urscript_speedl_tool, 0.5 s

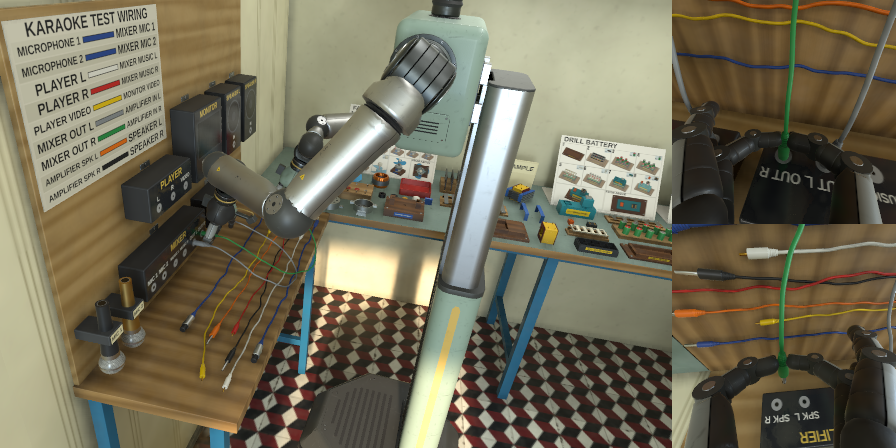R -120 707 1384, -38 92 1, -14 -5 -99, 6, tips 0 -15 129, 23 77 145, 0 10 132, -23 86 142. L -279 704 1153, -28 94 20, -20 15 -97, 3, tips 0 12 128, 23 -79 145, 0 -9 130, -23 -86 141. Base. Camera 821, 4 48 88, 100 -9 0

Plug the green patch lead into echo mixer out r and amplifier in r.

speedl(in_tool([-0.001, 0.000, 0.001, 0.00, 0.00, 0.00]), a=5) # right
rq_move(255) # right
set_thumb([0.000, 0.000, 0.000]) # right
set_index([0.000, 0.000, 0.000]) # right
set_middle([0.000, 0.000, 0.000]) # right
set_ring([0.000, 0.000, 0.000]) # right
speedl(in_tool([0.014, -0.002, -0.001, 0.00, 0.00, 0.00]), a=5) # left
rq_move(255) # left
set_thumb([0.000, 0.028, 0.020]) # left
set_index([0.000, 0.000, 0.000]) # left
set_middle([0.000, -0.043, 0.037]) # left
set_ring([0.000, -0.011, -0.005]) # left
set_base([0.000, 0.000, 0.000])
